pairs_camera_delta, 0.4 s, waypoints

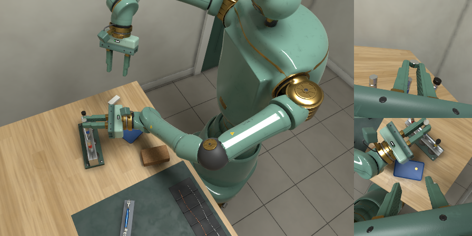R -198 -160 918, -19 81 55, -96 -27 5, 44. L -306 14 933, -99 3 -15, -11 -82 56, 15. Camera 946, 11 -58 -81

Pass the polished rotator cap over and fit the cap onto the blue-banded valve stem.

R: position x=+0 y=+1 z=+0 rotation rx=+0.2 ry=+0.1 rz=-0.1 | L: position x=-1 y=+6 z=+7 rotation rx=+0.0 ry=-0.6 rz=-0.6 grip=-5
